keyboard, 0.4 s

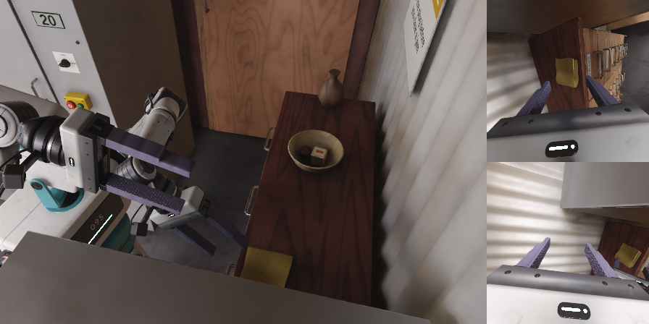R -103 427 350, 93 29 -24, -28 96 7, 90. L -57 735 435, 62 77 -16, -74 64 19, 90. Camera 836, -2 73 68, 100 2 0

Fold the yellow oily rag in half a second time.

esc
